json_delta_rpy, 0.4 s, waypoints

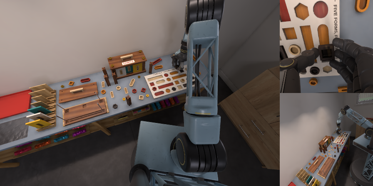R 802 -28 883, 0 0 -100, 95 32 0, 35, tips 0 -29 176, 30 22 178, 0 29 179, -30 20 177. Base. Camera 5 213 1723, 48 7 -87, 14 -99 0

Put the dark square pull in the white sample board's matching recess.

{"arm": {"position": {"x": 20.9, "y": -64.9, "z": -45.7}, "rotation": {"roll": -0.1, "pitch": -0.5, "yaw": -3.5}, "grip": 0.13, "thumb": {"thumb_x": 0.0, "thumb_y": 4.5, "thumb_z": -1.6}, "index": {"index_x": 0.0, "index_y": 0.5, "index_z": 0.1}, "middle": {"middle_x": 0.0, "middle_y": -7.0, "middle_z": -2.0}, "ring": {"ring_x": 0.0, "ring_y": 0.4, "ring_z": 0.0}}}
